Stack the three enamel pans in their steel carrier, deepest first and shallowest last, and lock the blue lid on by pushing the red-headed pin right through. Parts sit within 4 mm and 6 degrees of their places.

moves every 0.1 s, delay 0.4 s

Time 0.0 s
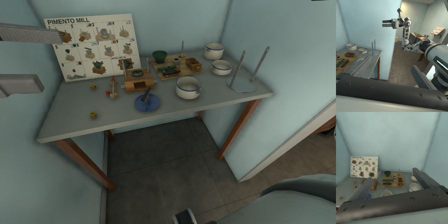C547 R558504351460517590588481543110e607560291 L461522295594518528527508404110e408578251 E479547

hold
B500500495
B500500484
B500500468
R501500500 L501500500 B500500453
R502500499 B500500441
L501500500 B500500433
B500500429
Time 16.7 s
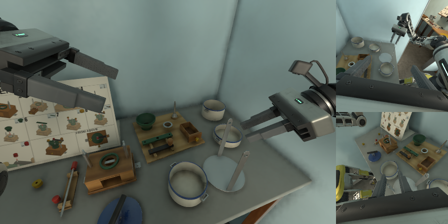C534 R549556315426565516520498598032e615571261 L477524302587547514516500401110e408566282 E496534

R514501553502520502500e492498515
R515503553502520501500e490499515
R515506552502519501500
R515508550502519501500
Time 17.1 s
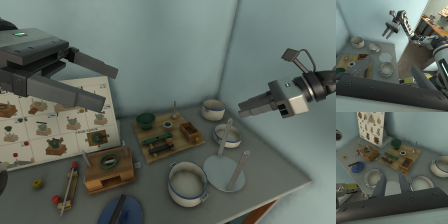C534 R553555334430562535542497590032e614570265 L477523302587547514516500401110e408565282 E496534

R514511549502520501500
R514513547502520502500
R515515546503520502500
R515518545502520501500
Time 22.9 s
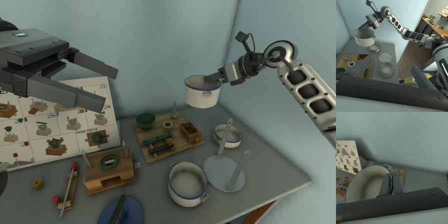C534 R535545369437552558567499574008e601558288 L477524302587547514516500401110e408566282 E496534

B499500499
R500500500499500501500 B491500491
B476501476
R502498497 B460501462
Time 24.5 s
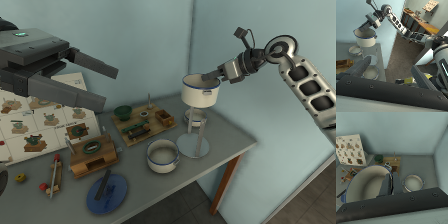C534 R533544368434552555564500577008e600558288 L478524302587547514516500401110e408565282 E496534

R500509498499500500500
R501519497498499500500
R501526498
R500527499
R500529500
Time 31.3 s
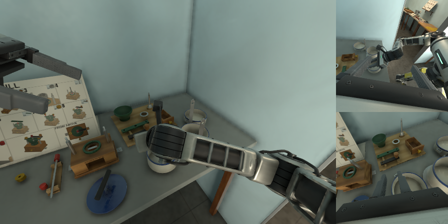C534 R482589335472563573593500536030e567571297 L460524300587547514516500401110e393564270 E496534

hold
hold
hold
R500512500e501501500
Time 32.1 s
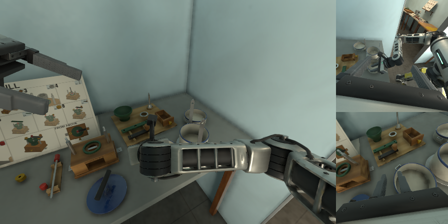C534 R481596333476564573595500531030e566567300 L460524301587547514516500401110e393564270 E496534

hold
R500500500
hold
hold
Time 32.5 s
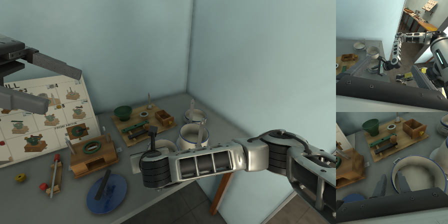C534 R481605333476564573595500531030e566564301 L460524300587547514516500401110e393564270 E496534

hold
R500500500500500500470
hold
hold
hold
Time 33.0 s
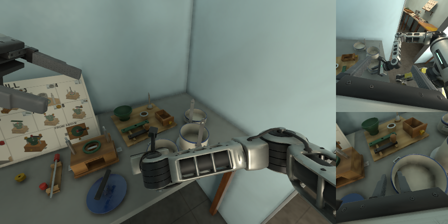C534 R481605333476564573595500531030e566562301 L460523300587547514516500401110e393564270 E496534

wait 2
R501487500500502499500
R502472500500504499500
R503457503501508500500e492469511
R506449505501512500500e486457513
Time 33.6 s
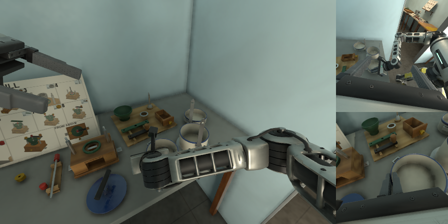C534 R481605333476564573595500531006e566562301 L460523300587547514516500401110e393564270 E496534

R509445507500514499500e487446512
R511445509500514499500e490446508
R513445511501514500500e493447503 Le500501500
R515447512500514500500e495449499
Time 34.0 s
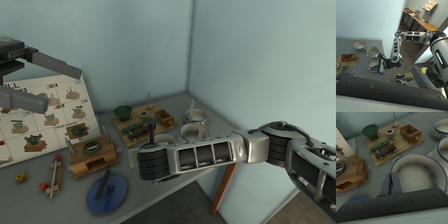C534 R483592334483564575597500522006e563552305 L460523300587547514516500401110e393564270 E496534

R520451516500516499500e498454496
R526457521500517499500e503461494
R533470528501517500500e510472494
R539482534501517500500e515483495
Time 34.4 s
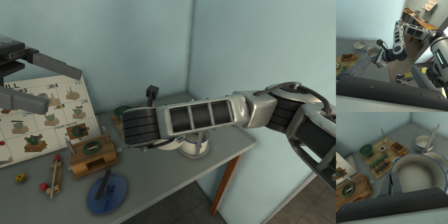C534 R487572337497564576600500504006e560535307 L460524300587547514516500401110e393564270 E496534

R541494536500515499500
R539500535500513499500
R531503527501510499500
R522502518501507500500
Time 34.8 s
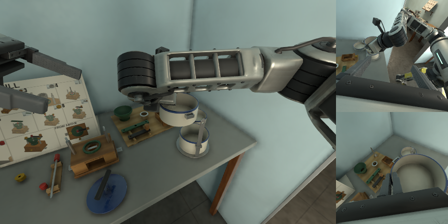C534 R498554346515565575598500480006e562518305 L460524301587547514516500401110e393564270 E496534

R510501509500504500500
R503500503
R500499500
hold
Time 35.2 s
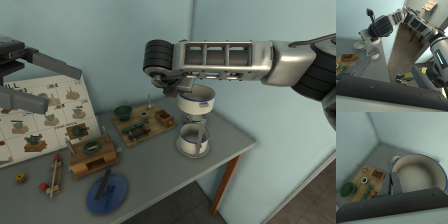C534 R514553360530564570592500461006e567518304 L460524300587547514516500401110e393564270 E496534

hold
R500500500500500499500
R500502500
R500511499500502499500
R500521499500503499500
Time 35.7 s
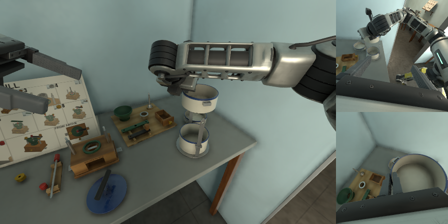C534 R517554363532564569591500458006e568518304 L460524300587547514516500401110e393564270 E496534

R500526500
R500525500
R500518499
R500510499
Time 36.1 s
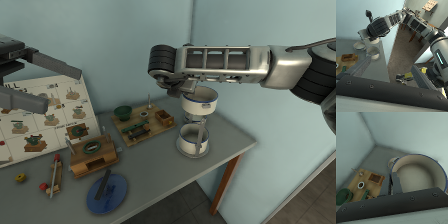C534 R517557363534564569590499456006e568519305 L460524300587547514516500401110e393564270 E496534

R499505500
hold
hold
hold
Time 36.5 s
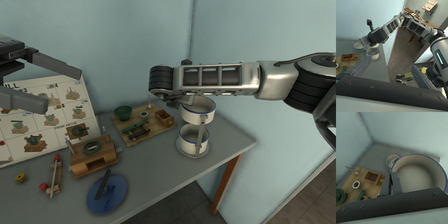C534 R517566363535564569589499455006e567524306 L460524300587547514516500401110e393564270 E496534

R500504499
R500510499
R500518499
R500523500
R500528500
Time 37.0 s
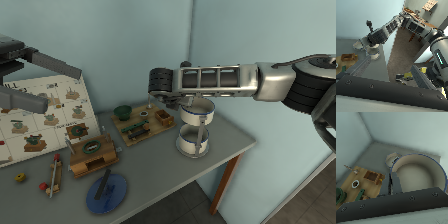C534 R517568363535564569589499455006e567525306 L460524300587547514516500401110e393564270 E496534

R500529500
R500526499
R500519499
R500512500
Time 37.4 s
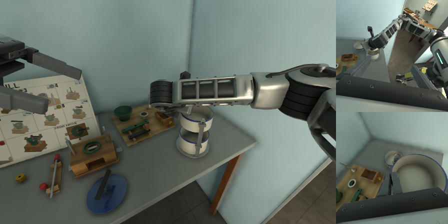C534 R517576363535564569589499455006e566529306 L460524300587547514516500401110e393564270 E496534

R500508500
R500504499
R500502499
hold
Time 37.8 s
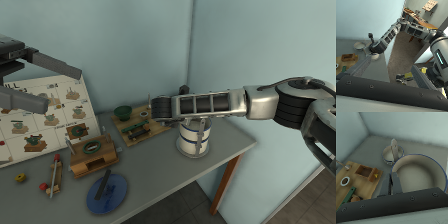C534 R517586363535564569589499455006e565535307 L460524300587547514516500401110e393564270 E496534

hold
R500501500500500500524
hold
hold
hold
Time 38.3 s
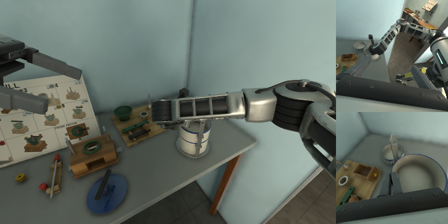C534 R517588363535564568589499455006e565536307 L460524300587547514516500401110e393564270 E496534

R500493500
R500480500
R500466500e503479499
R500455500
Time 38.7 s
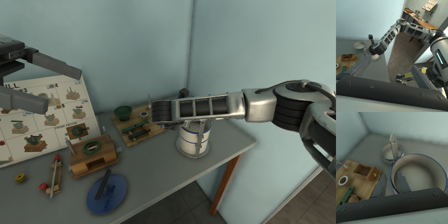C534 R517588363535564568589499455030e565536307 L460524300587547514516500401110e393564270 E496534

R502449502
R506449506
R515458514499498500500
R525472525498495500500
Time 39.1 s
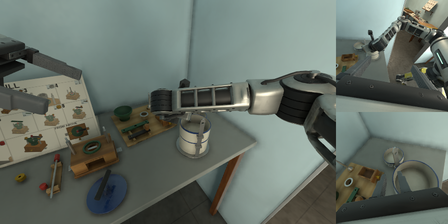C534 R517578363535564569590499455030e566532307 L460524300587547514516500401110e393564270 E496534

R532488533497492501500
R535501536497491501500
R535514534498491501500
R533524530498491501500
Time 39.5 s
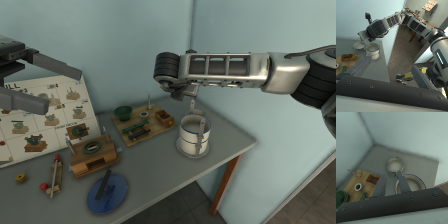C534 R523557369532565569591499458030e572521304 L460524301587547514516500401110e393564270 E496534

R530533526497492501500
R526539522497492501500
R523544518498493501500
R521546517498493501500
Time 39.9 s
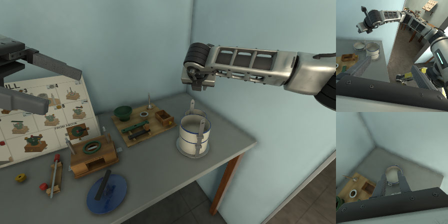C534 R536560382523568569595499469030e580523302 L460524300587547514516500401110e393564270 E496534

R518546517498493501500e503520499
R514546518498492501500e497518501
R509540517498493501500
R504530514498495501500
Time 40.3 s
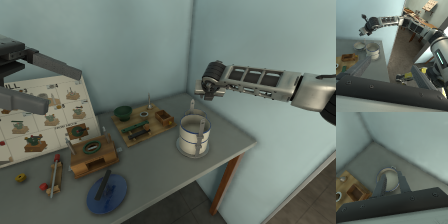C534 R547577391515571569598499480030e587532300 L460524300587547514516500401110e393564270 E496534

R500518508499496500500
R499508504500498500500
R500502501
hold
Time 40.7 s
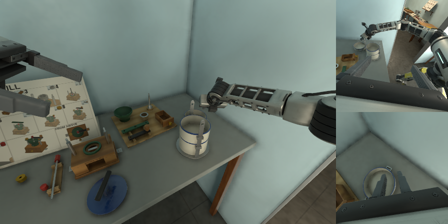C534 R552596398507574567600500490030e586541301 L460525300587547514516500401110e393565269 E496534

hold
hold
R500512500
R499523500
R499527500
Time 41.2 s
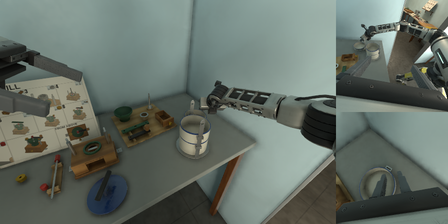C534 R552599400505574567600500493030e584543301 L460525300587547514516500401110e393565270 E496534

R500522500
R500514500
hold
hold
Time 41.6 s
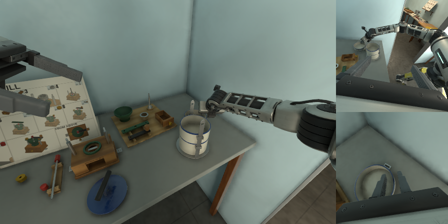C534 R552607400505574567600500493030e582547302 L460525300587547514516500401110e393565269 E496534

hold
hold
hold
hold
hold
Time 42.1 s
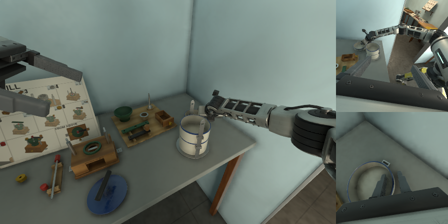C534 R552611400505574567600500493030e581549302 L460525300587547514516500401110e393565270 E496534

R500499501500500500470
hold
R500500500
hold
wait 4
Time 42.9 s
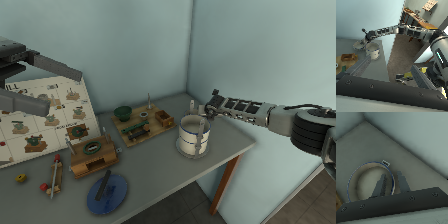C534 R552610400505574567600500493030e581549302 L460525300587547514516500401110e393565270 E496534

hold
hold
hold
hold
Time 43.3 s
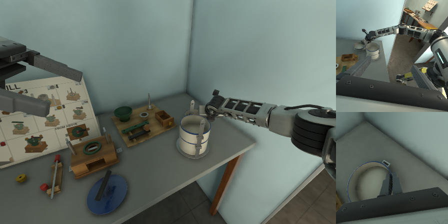C534 R552610400505574567600499493005e581549302 L460525300587547514516500401110e393565270 E496534

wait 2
R499488499500498500500
R498474499500496500500
R498458500500491501500
R498450500500486501500
R498446500500484501500
R497445500500484501500
R497445500500484500500
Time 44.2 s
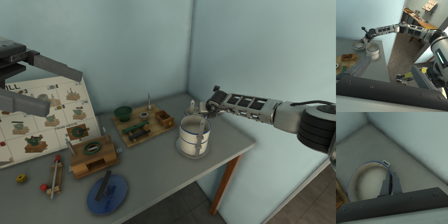C534 R552603400502574567600499497005e583546301 L460525300587547514516500401110e393565269 E496534

R497446500501483500500
R498446500501483501500
R497449497500484501500
R491462485500483500500
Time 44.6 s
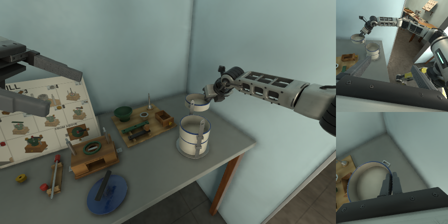C534 R551581400486575565598500521005e590538299 L460525300587547514516500401110e393565269 E496534

R486478472500483500500
R483493461500483500500
R480504453500484500500e529503481
R478509450500484500500e527504481
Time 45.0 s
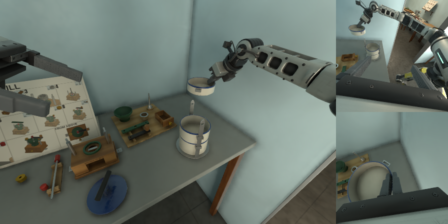C534 R549558398470574560590500544005e590530299 L460525300587547514516500401110e393565269 E496534

R479509452499485501500
R484508462499488501500
R489506474499491500500
R494503486
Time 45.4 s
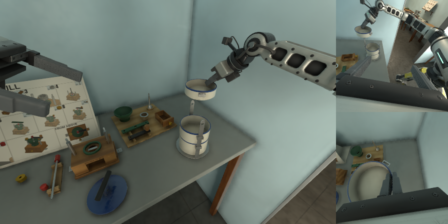C534 R540557378455574550574499567005e602530291 L460525300587547514516500401110e393565269 E496534

hold
hold
hold
R500509499499498501500
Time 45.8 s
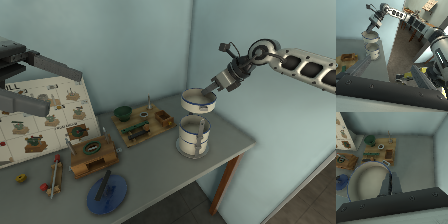C534 R535559367449574543564499577005e607532287 L460525300587547514516500401110e393565269 E496534

R499518499499497502500
R500520500
R500515500500499501500
R500511499
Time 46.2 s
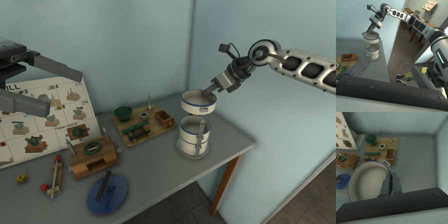C534 R535559366449574543564499577005e607532287 L460525300587547514516500401110e393565269 E496534

R500507500
R500504500
R500504500
hold
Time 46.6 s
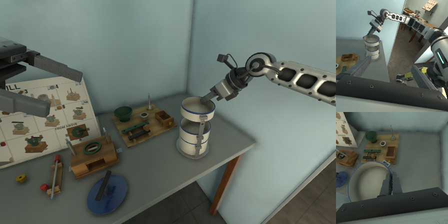C534 R535567366446574541562501579005e607535287 L460525300587547514516500401110e393565269 E496534

hold
R500499500
R500495500500500500500
R500496501500500500500
R501499501500500499500
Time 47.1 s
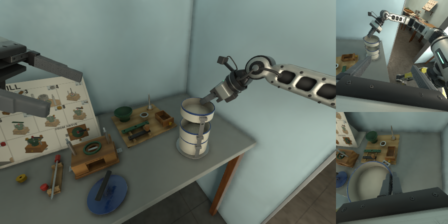C534 R535568366446573541562501579005e608536287 L460525301587547514516500401110e393565270 E496534

R500503501
R500504500
R500504500
hold
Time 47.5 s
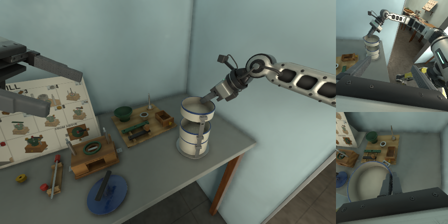C534 R535567367446573541562501579005e607536287 L460525300587547514516500401110e393565269 E496534

hold
hold
hold
hold
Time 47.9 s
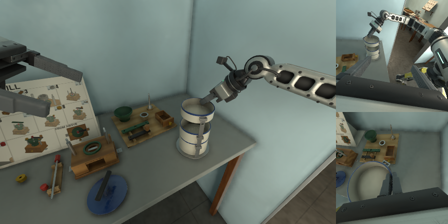C534 R535569367447574541562500579005e607536287 L460525300587547514516500401110e393565269 E496534

R500499499
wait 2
R500499500
hold
R500500500
R500504499
R500509498499501500500
R500515499
R500519500
R500520500
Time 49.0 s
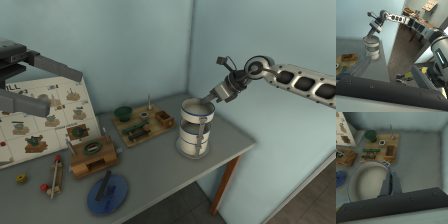C534 R535569367447574542562500579005e607536287 L460525300587547514516500401110e393565269 E496534

R500515499
R501511499
R500507500
R500504500
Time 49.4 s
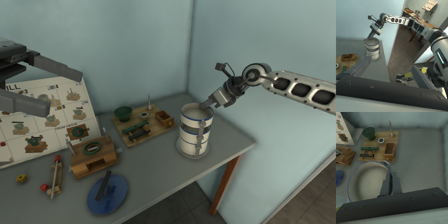C534 R535575366447574541562501578005e608538287 L460525300587547514516500401110e393565269 E496534

R500502500
hold
hold
R500501500500500500540
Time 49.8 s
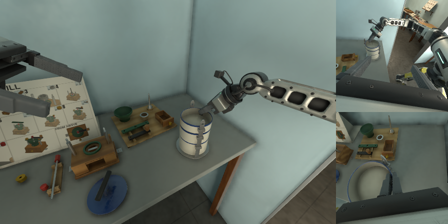C534 R535580366447574542562500578005e608541286 L460525300587547514516500401110e393565269 E496534

R500501500500500500540
R500501499500500500540
R500500499500500500540
R500500500500500500540
R500500501500500500534
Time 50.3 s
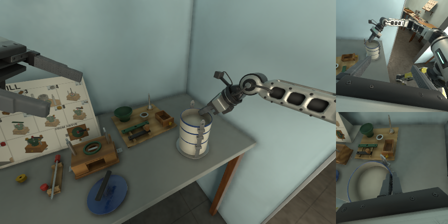C534 R535581366447574542562500578007e608541286 L460525300587547514516500401110e393565269 E496534

hold
hold
R500493499
R500480499
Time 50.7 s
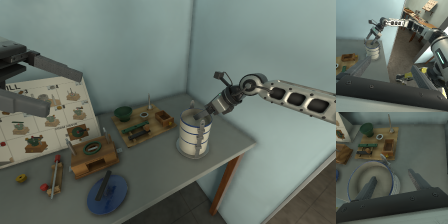C534 R535581366448574542562500578101e608541286 L460525300587547514516500401110e393565269 E496534

R498465499e501484500
R495455497e498480502
R485459489500498501500e497483503
R471476478500494501500e497489502
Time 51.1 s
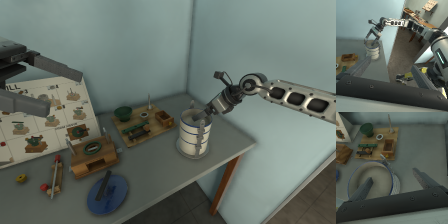C534 R535579366448574541562500578110e608539286 L460525300587547514516500401110e393565269 E496534

R462494470501491502500e497498503
R459506467501491502500
R458511466501491502500
R457514466500491501500
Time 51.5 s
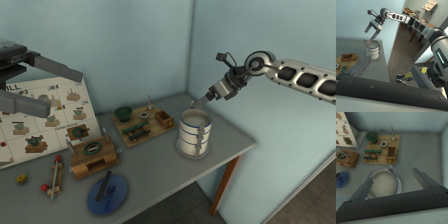C534 R532564364447574541562501579110e607534287 L460525300587547514516500401110e393565269 E496534

R458514467500491501500
R458514467500491502500
R458514466500491502500
R458514466501491502500e482502513
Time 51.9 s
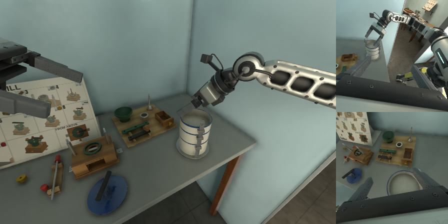C534 R515564351440572535551501586110e605534289 L460525300587547514516500401110e393565269 E496534

R458513467501491502500e478503514 Le500501501
R459513467501491502500
R459513466500492502500
R459514466500492501500
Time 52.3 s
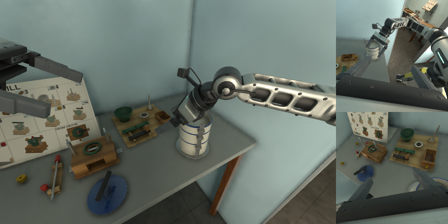C534 R497570336435571527539502592110e599537294 L460525300587547514516500401110e393565269 E496534

R458514467501491501500
R459516468501491502500
R460520471500492502500e465513509
R462525476500492502500
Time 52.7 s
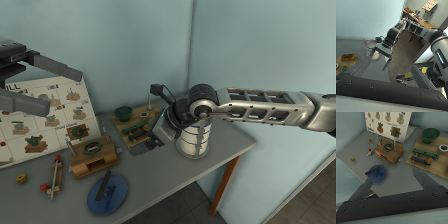C534 R479576322430569519527501596110e588539300 L460525301587547514516500401110e393565270 E496534

R468527483501492502500
R478523490501493501500
R488515496501496501500
R496508499500498501500
